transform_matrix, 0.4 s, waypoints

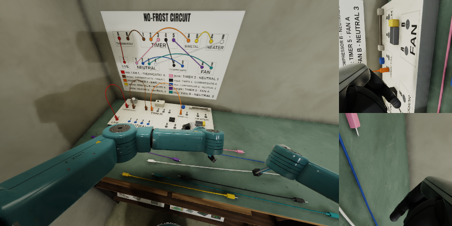R 388 -441 72, -18 -68 -71, 97 -26 0, 14, tips 15 26 125, 15 67 125, 6 44 74. L 501 -12 71, 18 68 -71, -97 26 0, 14, tips 15 -27 124, 15 -67 125, 6 -43 74. Base. Camera 147 8 524, 74 7 -66, 10 -100 0
right matrix: 0.181 0.966 -0.183 0.388 0.683 -0.257 -0.684 -0.441 -0.708 -0.002 -0.706 0.072; gripper: 0.014; thumb: 0.015 0.026 0.125; index: 0.015 0.067 0.125; middle: 0.006 0.044 0.074
left matrix: -0.182 -0.966 0.185 0.501 -0.684 0.259 0.682 -0.012 -0.707 -0.002 -0.708 0.071; gripper: 0.014; thumb: 0.015 -0.027 0.124; index: 0.015 -0.067 0.125; middle: 0.006 -0.043 0.074
base: 0.000 0.000 0.000

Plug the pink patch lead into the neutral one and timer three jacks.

right matrix: 0.181 0.966 -0.183 0.387 0.683 -0.257 -0.683 -0.441 -0.707 -0.002 -0.707 0.072; middle: 0.006 0.044 0.075
left matrix: -0.181 -0.966 0.184 0.501 -0.685 0.259 0.681 -0.011 -0.706 -0.003 -0.709 0.071; thumb: 0.015 -0.027 0.125; middle: 0.006 -0.043 0.075
base: 0.002 0.019 0.057
